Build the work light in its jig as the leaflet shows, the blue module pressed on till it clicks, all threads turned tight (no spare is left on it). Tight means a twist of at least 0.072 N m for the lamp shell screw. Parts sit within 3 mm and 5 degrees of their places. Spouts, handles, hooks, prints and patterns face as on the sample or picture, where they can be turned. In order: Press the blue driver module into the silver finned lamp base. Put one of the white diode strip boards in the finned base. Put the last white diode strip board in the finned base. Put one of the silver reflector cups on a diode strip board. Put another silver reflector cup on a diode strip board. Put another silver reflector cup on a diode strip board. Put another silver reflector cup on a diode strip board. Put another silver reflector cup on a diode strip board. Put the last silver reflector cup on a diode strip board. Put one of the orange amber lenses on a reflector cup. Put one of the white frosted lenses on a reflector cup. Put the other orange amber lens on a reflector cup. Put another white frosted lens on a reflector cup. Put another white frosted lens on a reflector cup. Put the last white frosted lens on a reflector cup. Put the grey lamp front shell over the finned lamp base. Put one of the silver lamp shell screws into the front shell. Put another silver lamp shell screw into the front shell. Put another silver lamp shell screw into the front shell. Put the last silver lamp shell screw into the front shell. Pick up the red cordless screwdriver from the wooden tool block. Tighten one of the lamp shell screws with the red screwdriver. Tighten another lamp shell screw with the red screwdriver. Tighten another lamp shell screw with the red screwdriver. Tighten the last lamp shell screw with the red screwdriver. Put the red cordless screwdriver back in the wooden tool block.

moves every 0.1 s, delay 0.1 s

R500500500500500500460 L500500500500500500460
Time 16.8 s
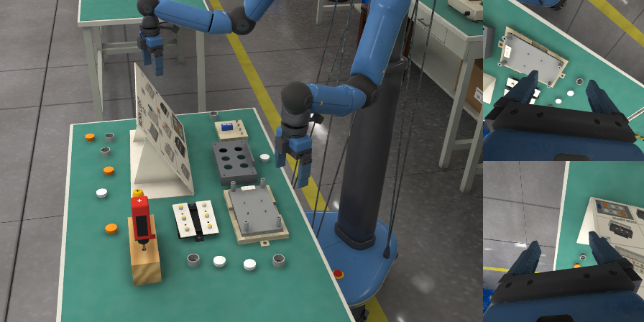C533 R421721735500600500551500414094e500676740 L533721573500600500551500414094e584686629

R502500501500500500460 L498500503500500500460
R506500504500500500460 L496500506500500500460
R514501510500502500500 L490501515500501500500
R523503516500503500460 L482502525500502500460
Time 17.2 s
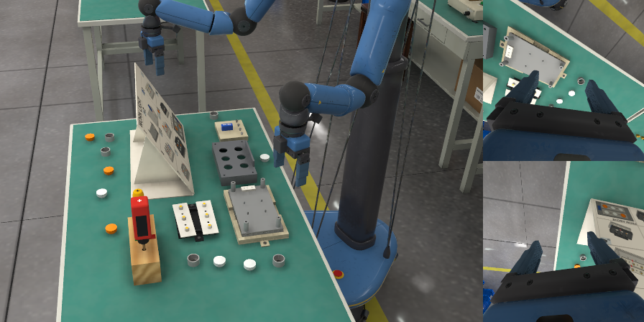C533 R424721737500600500550500413074e502678741 L530721576500600500550500414077e584686630

R531503522500504500460 L476502533500503500460
R536504526500505500471 L473502538500504500461
R539505528500505500500 L471503540500504500500
R540504529500506500500 L471503540500503501500
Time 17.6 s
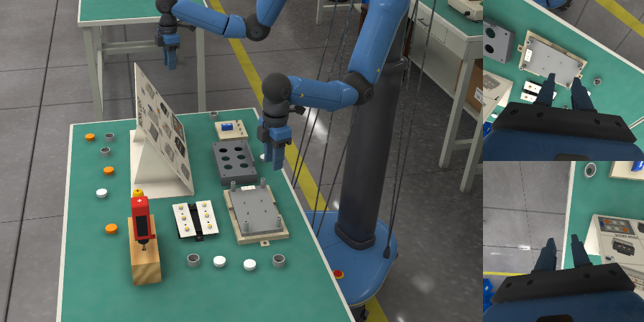C533 R439723748500600500544500410031e517685745 L518722592501600500546499411024e581687635

R541504529500506499500 L470503541501503501500
R542505529500506499500 L469503542501504500500
R543505530500506500500 L468503542500504500500
R543505531501506500500 L468502543500504501500
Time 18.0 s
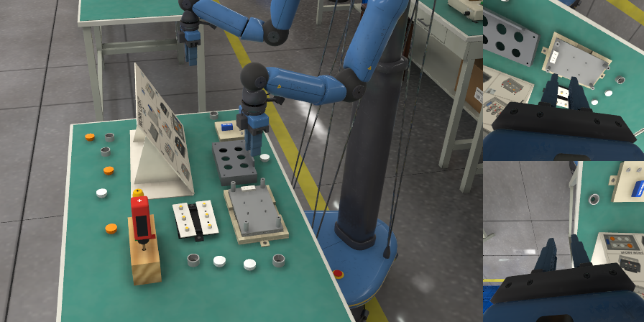C533 R458725761499600499535500406031e533690746 L504724610501600500541499409024e576686639

R543505530501506499500 L468501544501504501500
R543505530500506499500 L468501544501504500500
R540505529500505500500 L467501543500504500500
R537505527501505500500 L467500544500504501500
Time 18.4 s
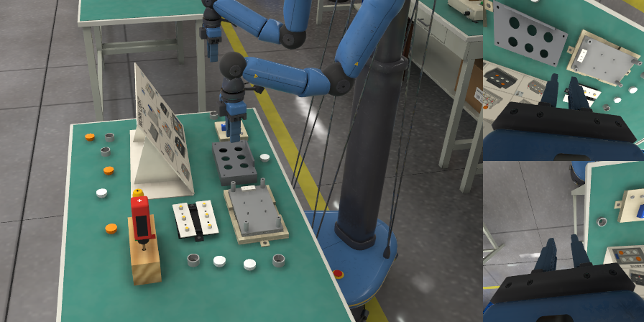C533 R477727775499600499527500404031e547691744 L490725630501600499535499406024e566682644

R532504523501505499500 L468500544501504501500
R524503518 L468500543501504500500
R515502511500501500500 L469499542500504500500
R508501505500501500500 L470499540500504501500
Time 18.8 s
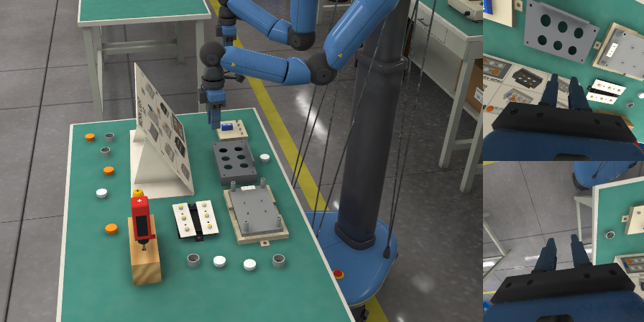C533 R488728783499600500522500402031e553691741 L475725649501600500529499404024e554676650

R502500503 L474499534501503501500
L480499526501502500500
L487500517500502500500
L493500509
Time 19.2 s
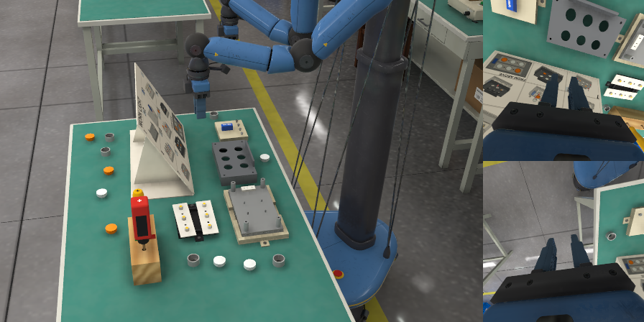C533 R488728783500600500521500402031e553691741 L466725661501600500525500403024e545669655

R501499499 L498499504
hold
hold
hold
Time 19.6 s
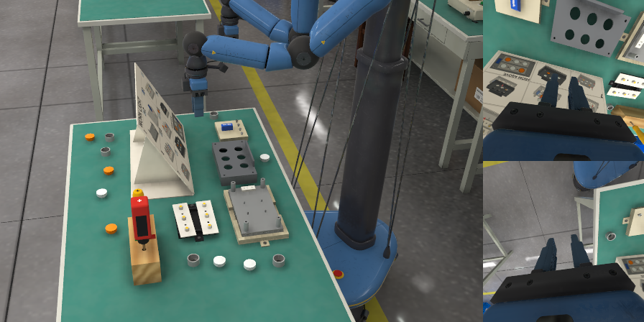C533 R488728783500600500521500402031e553691741 L465724662500600500525500403024e545669656

hold
B502502500
R500500500 B506509500
B512518500
B518527500
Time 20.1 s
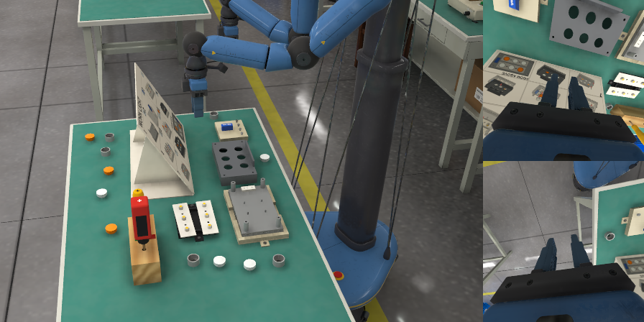C533 R488729780500600499521499402031e553691736 L465724659500600499525499403024e545669651

B523535500
B527541500
B531546499
B534549499
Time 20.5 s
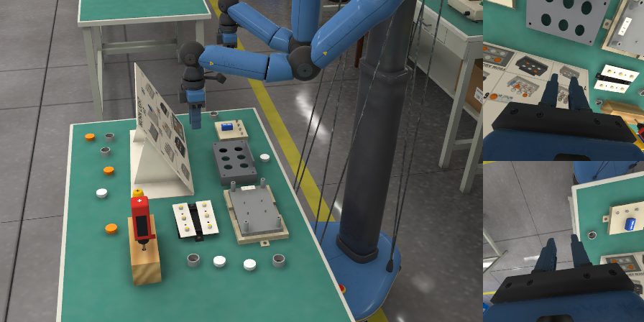C533 R487728757500600500521500402031e551691715 L464724636500600500525500403024e543669630

B535551499
B535552500
B534551500
B532549500
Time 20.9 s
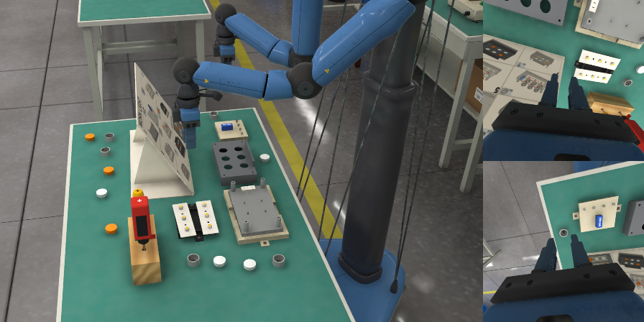C533 R485728730500600500521500402031e550691687 L462724609500600500525500403024e541669602

B530545499
B527541499
B523534500
B518526500
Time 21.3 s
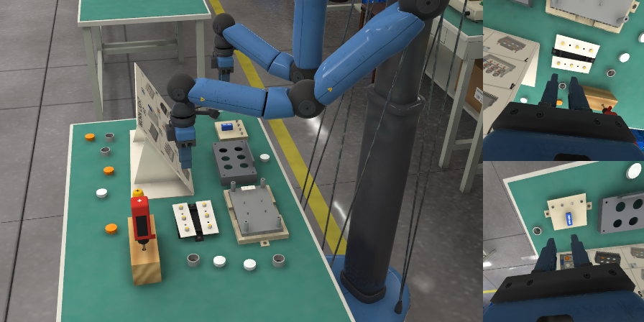C533 R484728707500600500521500402031e549691665 L461725586500600500525500403024e540669580

B512518500
B506509500
hold
hold
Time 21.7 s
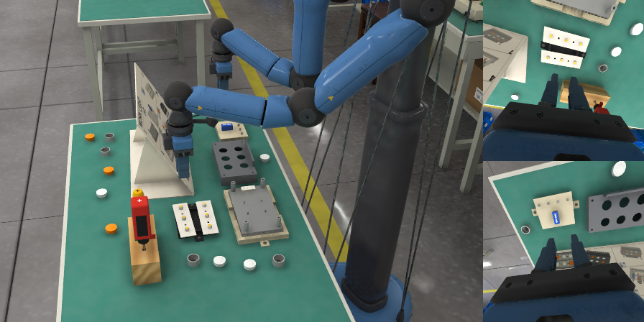C533 R484728701500600500521500402031e548691659 L460725580500600500525500403024e540669574

hold
L500500500
hold
hold
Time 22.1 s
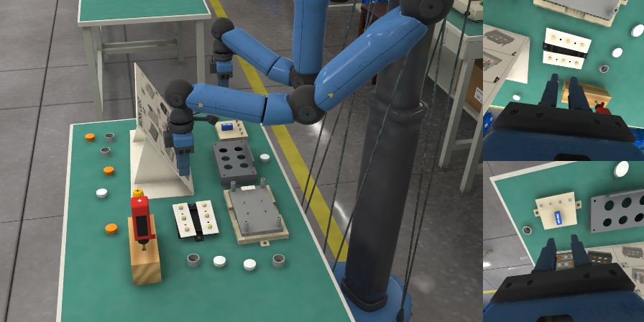C533 R484728702500600500521500402031e548691659 L460724582500600500525500403024e540669574

hold
hold
hold
L500500501
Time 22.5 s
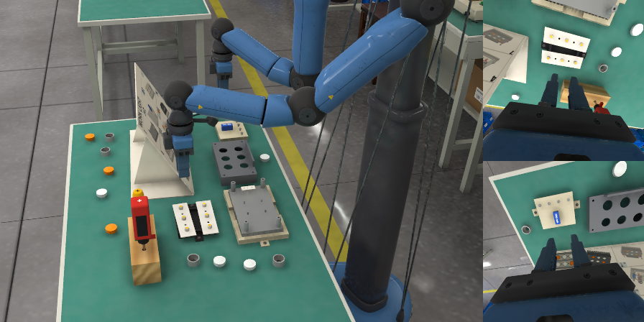C533 R484728702500600500521500402031e548691659 L460724581500600500525500403024e540669574

R500504500e500505500 L500504500e500505500
R500512499e500512500 L500512499e500512500
R500519499e500518500 L500520499e500518500
R500524500e501520499 L500524500e500520500
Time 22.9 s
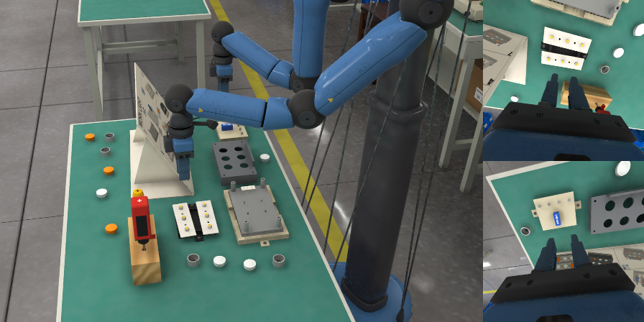C533 R484734702500600500521500402031e548696659 L460730581500600500525500403024e540673574

R500525500e501520499 L500524500e500521500
R501522500e501520500 L500521501e500520500
R501519500e500520500 L501519500e500520500
R500518500e500520500 L501518500e500520500
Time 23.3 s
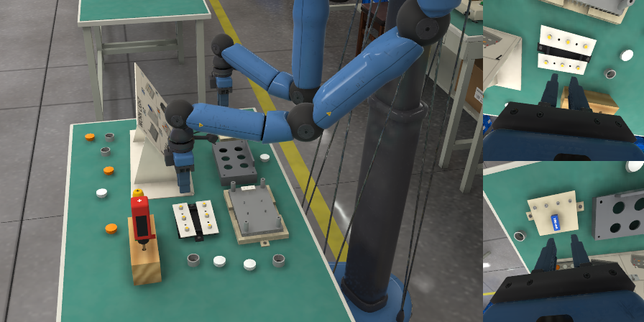C533 R484744702500600500521500402031e549705659 L460740581500600500525500403024e540683574

R500517500e499520501 L500517500e500520500
R500512500e498519501 L500512500e500519500
hold
hold
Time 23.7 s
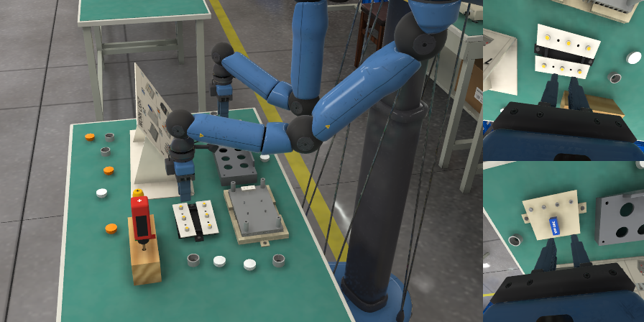C533 R484749702500600500521500402031e548712659 L460745581500600500525500403024e540690574

hold
hold
hold
R502501502 L500502500
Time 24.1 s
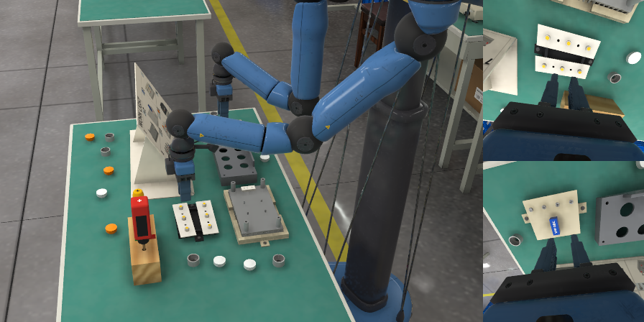C533 R484749702500600500521500402031e548712659 L460745581500600500525500403024e540689574

R504502505 L499505500
R508504509 L499511499
R511506512 L499515499
R508507509 L500516499
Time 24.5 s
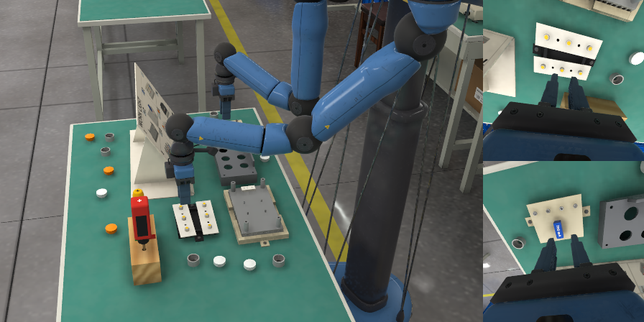C533 R487751706500600500521500402031e549712658 L460750581500600500525500403024e539689574

R504505504 L500514499
R502502501 L500509499
L499504500
R500500500
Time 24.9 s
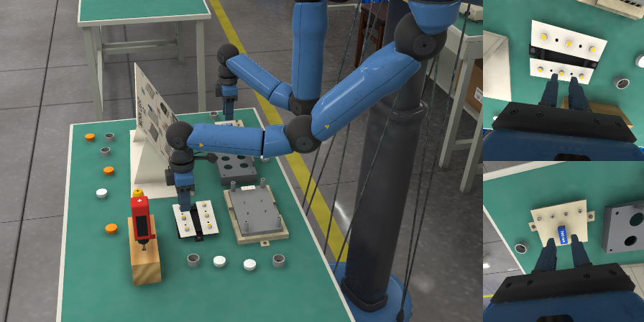C533 R488752707500600500521500402031e549712658 L460754580500600500525500403024e539689574

hold
hold
hold
R499504501 L500504501
R498510501 L499509501500499500500
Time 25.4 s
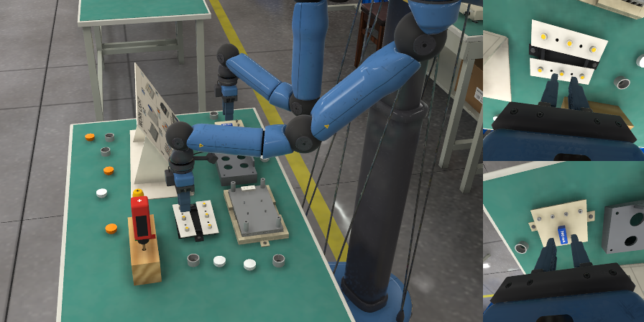C533 R488753707500600500521500402031e549712658 L460755581500600500525500403024e539689574

R498520501500501499500 L498518502
R499527500 L498525502500499501500
R499523500 L499521501
R500514500 L499511500
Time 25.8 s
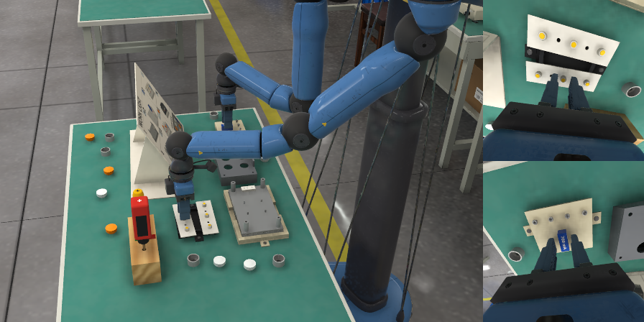C533 R487763707501600500520500402031e549712658 L459764581500600500526500404024e537687574

L500505500
R501501500
hold
R500500500501500500469 L501499500500500500484
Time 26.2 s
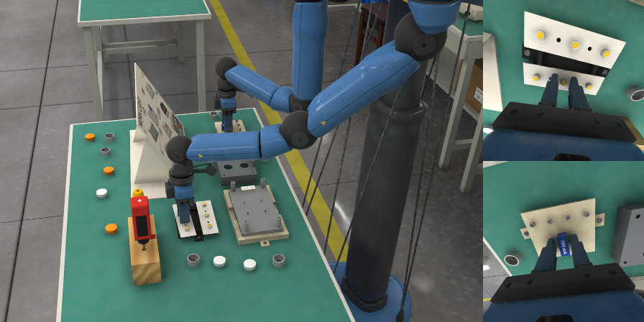C533 R487764707501600500520500402031e549711658 L459765581499600500526500404024e536686574

hold
L500500500
hold
hold
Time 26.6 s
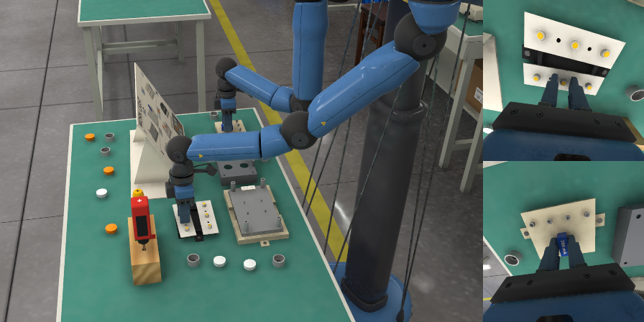C533 R487764707501600501520501402016e550711658 L459765581499600500526500404012e536686574

hold
R500499500 L500499500
R500494500 L500495500
R500488499 L500489500
R499483496 L501485499
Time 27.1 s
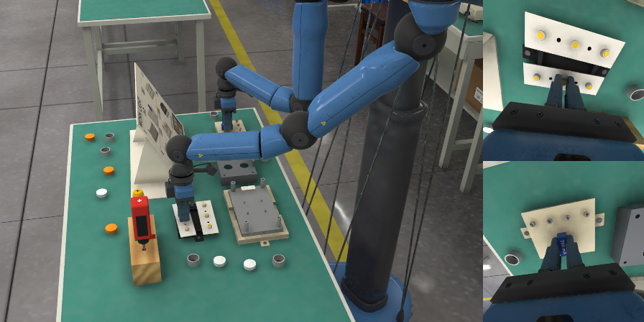C533 R487763707501600501520501402016e550711658 L459763581499600500526500404012e537687574

R496478491 L503482498
R490477478 L508477495500502500500
R485479466499500500500 L514475491
R483484459 L521479486500502499500
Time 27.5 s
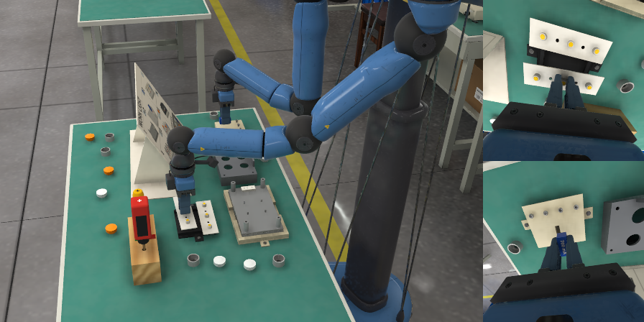C533 R484753700501600501520501402016e550711658 L461754580499600500525500403012e543692573

R483488455 L525486483500503499500
R487493452 L523493485
R491496450 L517497489500501500500
R498498449 L510499493500501500500
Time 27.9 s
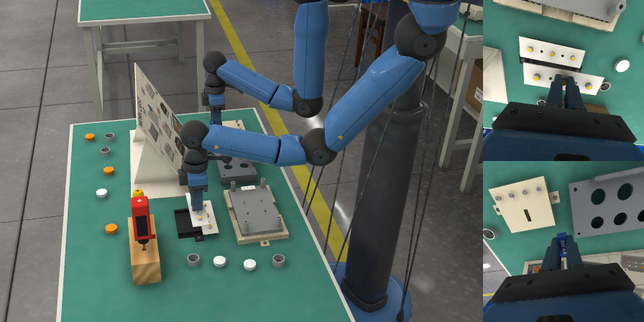C533 R477749680501600501520501402016e552711660 L471749573499600500522500402012e552698570

R506499447 L505500497
R515500448
R521501450
R524501450
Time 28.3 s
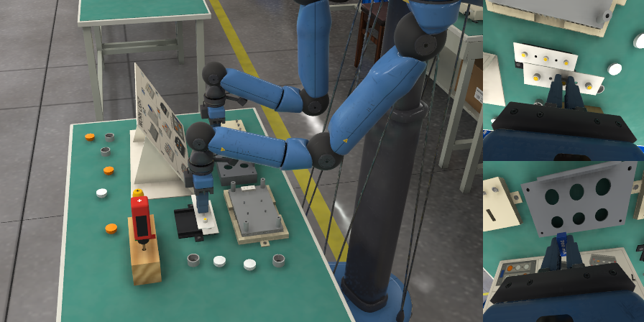C533 R481748657500600501520501402016e559711663 L473749572500600500521500402012e553699570

R525500450
R525500451
R524501451
R523501452
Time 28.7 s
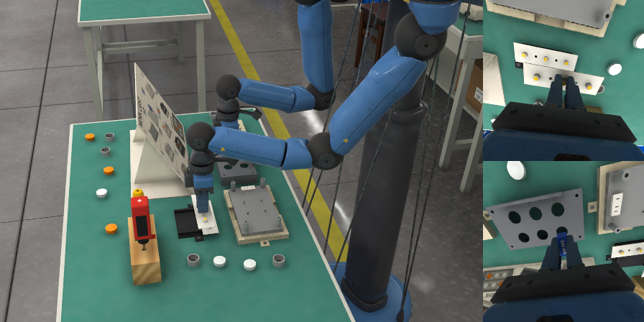C533 R492748635500600501520501402016e560710671 L473749572499600500521500402012e553699570

R522501454
R519500461
R515500471
R510500481
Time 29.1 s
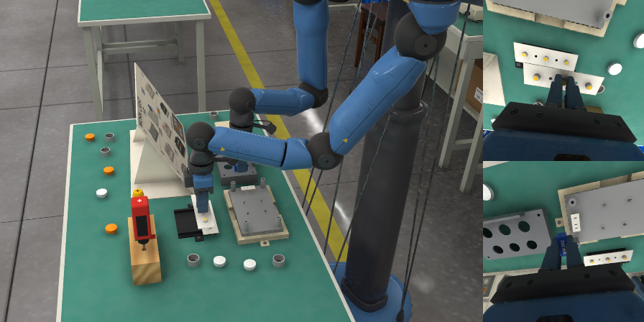C533 R501748617500600501520501402016e554711672 L473749572500600500521500402012e553699570

R505500490
R502500496
R501500499
hold
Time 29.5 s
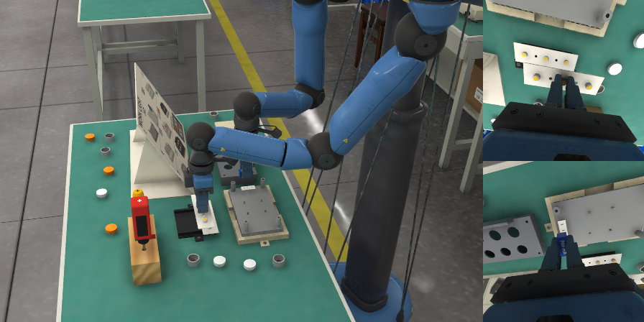C533 R503748613501600500520500402016e553711671 L473749572499600500521500402012e553699570

hold
hold
R502504500
R504510501
R505518501500500501500
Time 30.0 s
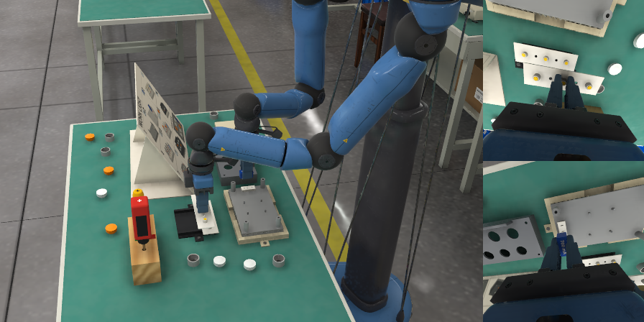C533 R504751613501600500520500402016e554711673 L473749572499600500521500402012e553699570

R505522501
R503519501
R501513500
R500509500
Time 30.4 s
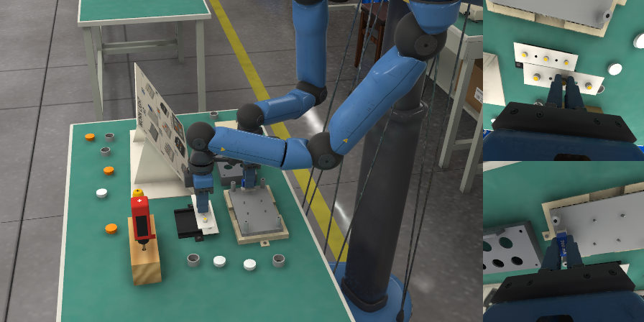C533 R505758614500600500520500402016e555710675 L473749572499600500521500402012e553699570

R500509500
R500511500
R500512500
R500512500
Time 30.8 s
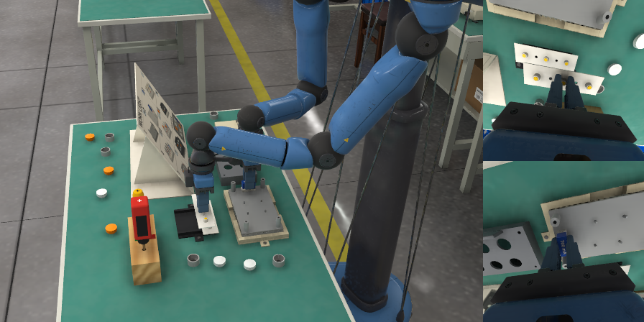C533 R505760613499600500520500402016e556710675 L473749572499600500521500402012e553699570

hold
hold
R500505500
R500501500500500500510
R500500500500500500508
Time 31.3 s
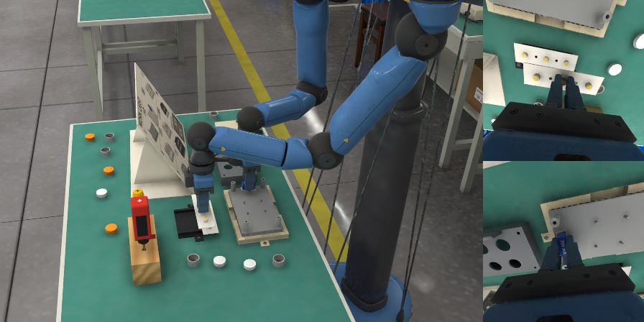C533 R505760613500600500520500402016e555710675 L473749572499600500521500402012e553699570

hold
hold
hold
hold
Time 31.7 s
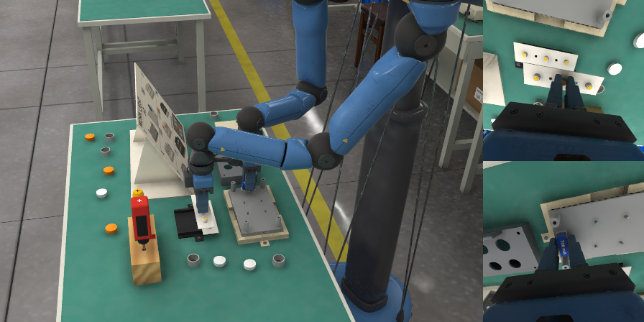C533 R505760613500600500520500402026e556710675 L473749572499600500521500402012e553699570

R500498500
R500489500 L503500502
R499481501 L508500504
R497482507 L516500509
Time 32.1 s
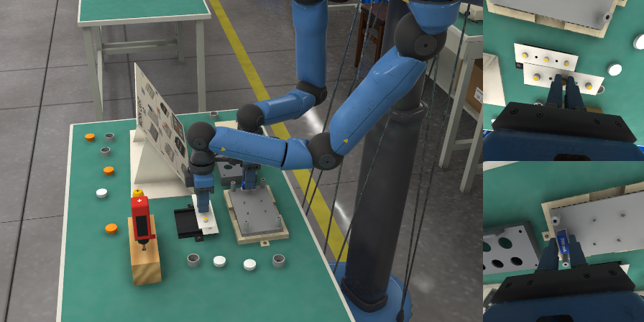C533 R505755614500600500520500402024e555710675 L474749573499600500521500402012e554700570

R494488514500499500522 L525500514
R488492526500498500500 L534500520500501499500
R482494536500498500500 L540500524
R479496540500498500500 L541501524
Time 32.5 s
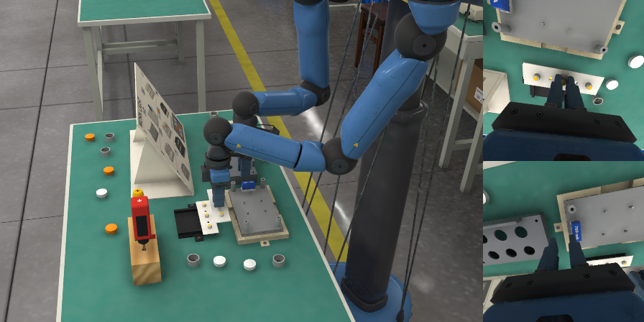C533 R500751624500600500522500402028e560709674 L488749581500600500520500402012e566706572

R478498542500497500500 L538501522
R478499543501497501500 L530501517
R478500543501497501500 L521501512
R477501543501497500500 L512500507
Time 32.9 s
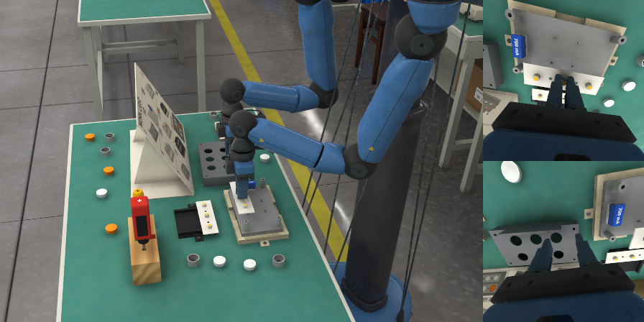C533 R490751643500600499526499404046e564709668 L502750589500600500520500402012e578709573

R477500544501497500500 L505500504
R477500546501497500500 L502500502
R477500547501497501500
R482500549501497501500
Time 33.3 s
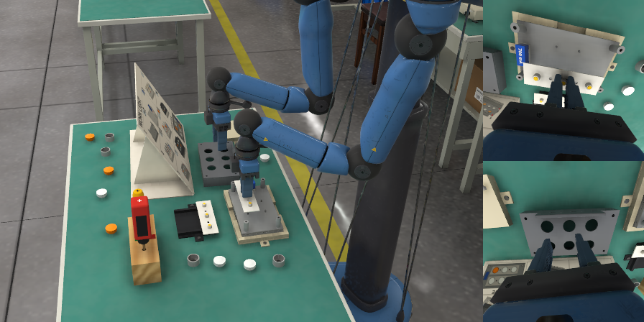C533 R480751663500600499531499405046e558711661 L503749590500600500520500402012e579709573

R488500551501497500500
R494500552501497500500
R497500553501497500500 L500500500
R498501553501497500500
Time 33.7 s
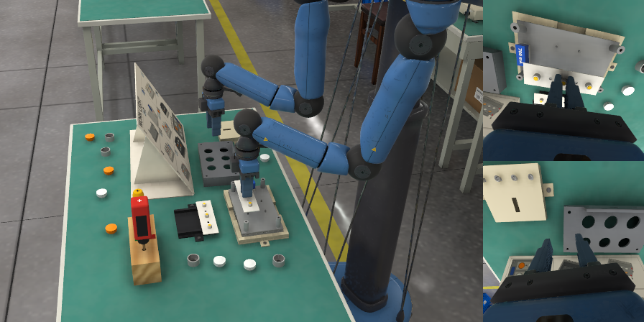C533 R476751685500600499535499406046e549712660 L503750590500600500520500402012e579709573

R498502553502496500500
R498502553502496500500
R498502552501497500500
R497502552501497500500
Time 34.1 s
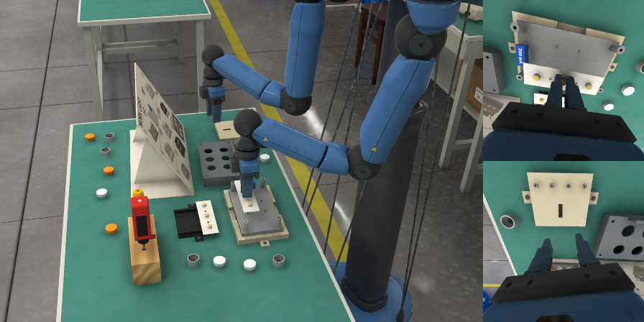C533 R475752708500600499540500408046e540712665 L503750590500600500520500402012e579709573

R497503552501497500500
R498505549501497500500
R499507544501497500500
R499508534
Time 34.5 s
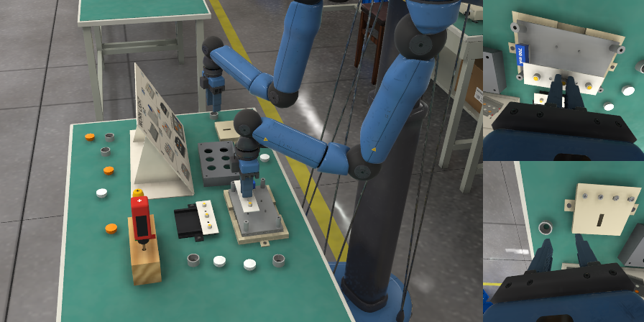C533 R475754730500600500544500410046e531710675 L503750590500600500520500402012e579709573

R499508523
R499506512500499500500
R499504504
hold
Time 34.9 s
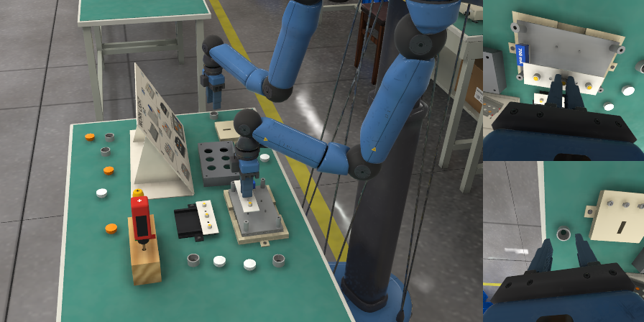C533 R474757736500600499545500411046e529709679 L503750590500600500520500402012e579709573

hold
hold
hold
hold
L500505500
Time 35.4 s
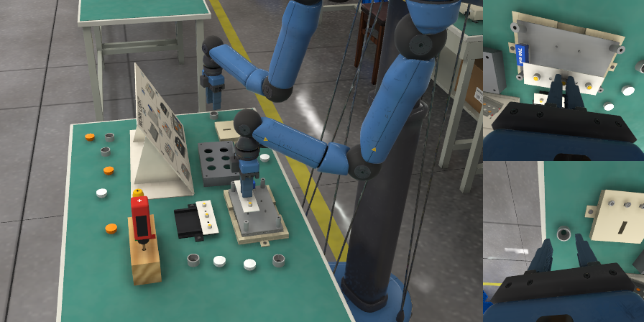C533 R474757736500600500545500411046e529709679 L503750590500600500520500402012e579709573

L500511500
L500520500500500501500
L500525500500499502500
L501521500
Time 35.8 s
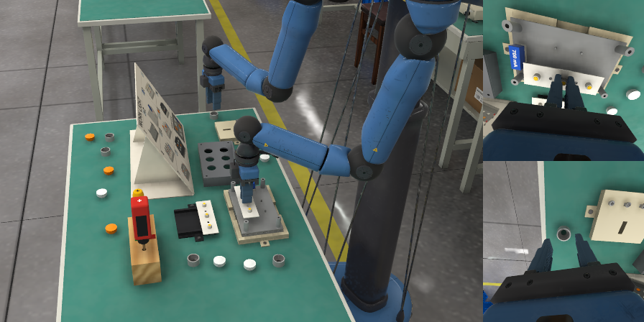C533 R474757736500600500545500411046e529709679 L503758590499600500521500402012e581710573

L500513500500500501510
L500506500500500500507
L501502499500500500500
L500500499
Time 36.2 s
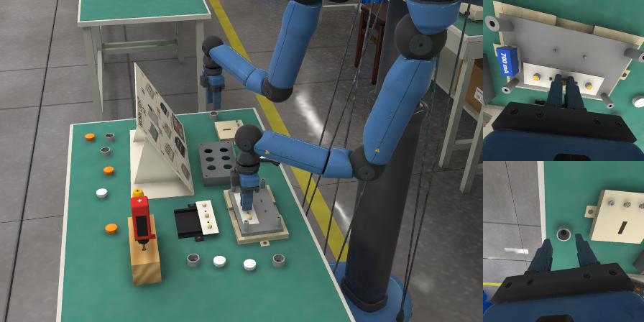C533 R474757736500600500545500411046e529709679 L503761590499600500521500402017e582710572

L500500500
hold
L500499500
L500494500
L500488500
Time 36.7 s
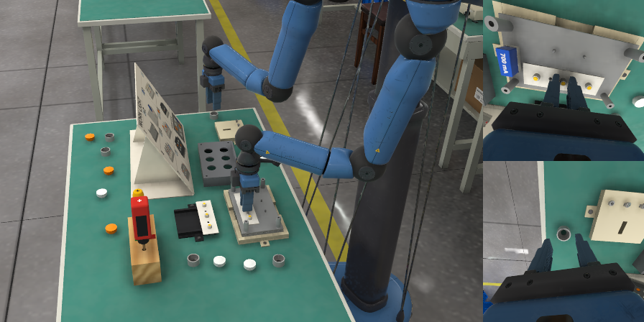C533 R474757736500600500545500411046e529709679 L503761590498600500521500402019e582710572

L498484500
L495482499500500500505
L487483497
L477485495
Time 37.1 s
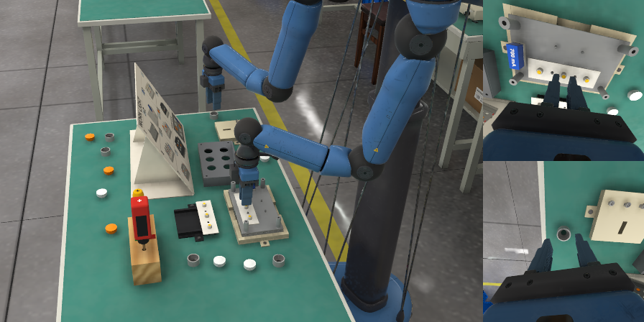C533 R474757736500600500545500411046e529709679 L502754590498600500521500402019e578709573

L467491494500501499500
L460498492
L459501492
L464502493500500500500
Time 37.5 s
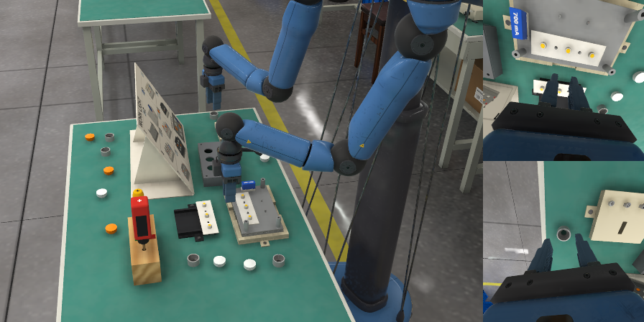C533 R474757736500600500545500411046e529709679 L486751587499600500520500402024e563704574

L473504495
L482506496500500500500
L491505498
L496502500
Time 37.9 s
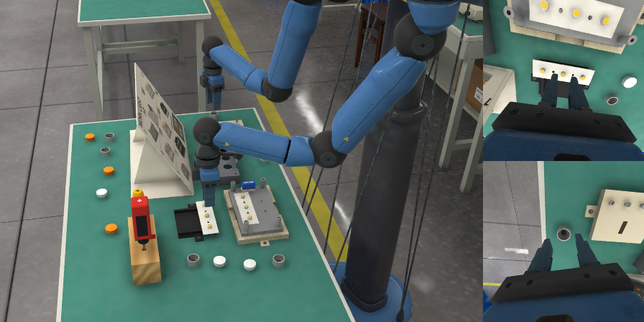C533 R474757736500600500545500411046e529709679 L475753585500600500520500402024e554700574

L500501500
hold
hold
L500500500
